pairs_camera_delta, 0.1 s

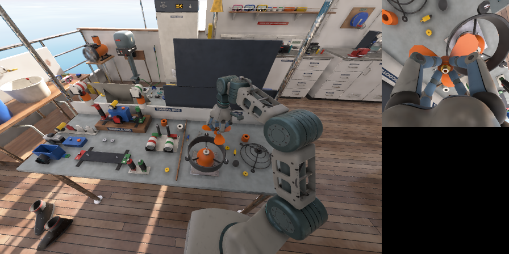R 153 8 715, 0 70 71, -100 5 -4, 30, tips 0 -24 156, 25 0 157, 0 25 157, -24 0 157. Base. Head 9 45. Camera 736, 0 -71 -71

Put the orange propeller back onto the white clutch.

position x=-25 y=+28 z=-21 rotation rx=-0.5 ry=-7.4 rz=-7.4 grip=-15 thumb thumb_x=+0 thumb_y=+9 thumb_z=-4 index index_x=-17 index_y=+0 index_z=-8 middle middle_x=+0 middle_y=-17 middle_z=-8 ring ring_x=+16 ring_y=+0 ring_z=-8 | base forward=+0 left=+0 turn_left=+0.0
